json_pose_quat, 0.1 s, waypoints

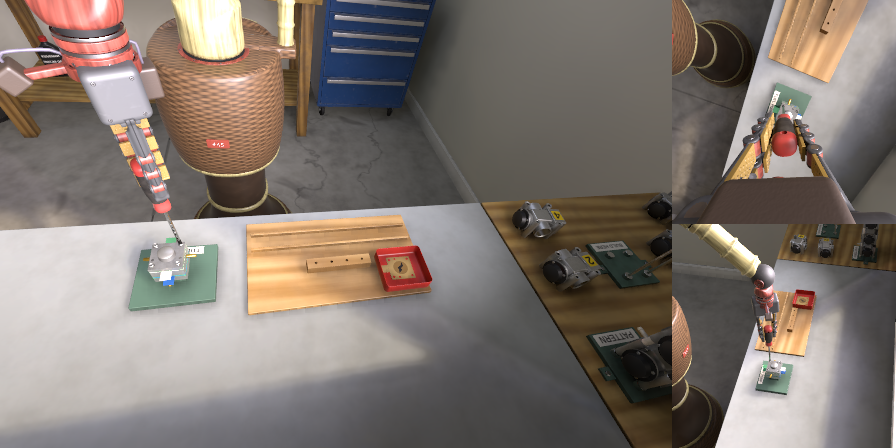R 588 -12 249, 1 0 -100, 88 47 2, 31. Camera 952 172 601, -61 17 -77, 12 98 13
{"arm": {"position": [0.588, -0.012, 0.249], "rotation": [0.005, 0.516, 0.856, 0.006], "gripper": 0.031}}

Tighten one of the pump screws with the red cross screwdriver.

{"arm": {"position": [0.588, -0.012, 0.248], "rotation": [0.006, 0.729, 0.685, 0.008], "gripper": 0.022}}
